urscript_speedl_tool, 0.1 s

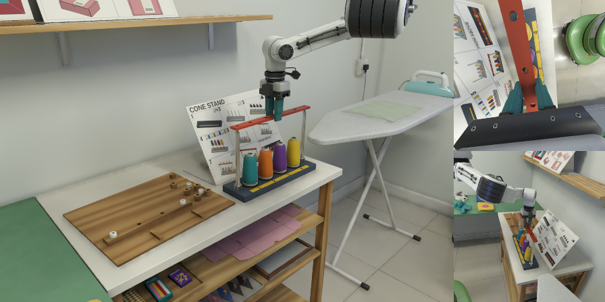R 153 352 1178, 0 100 0, 65 0 -76, 27. Base. Camera 1396, -1 38 93, 100 2 0

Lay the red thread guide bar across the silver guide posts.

speedl(in_tool([-0.003, 0.003, 0.034, 0.00, 0.00, 0.00]), a=5)
rq_move(196)
set_base([0.000, 0.000, 0.00])
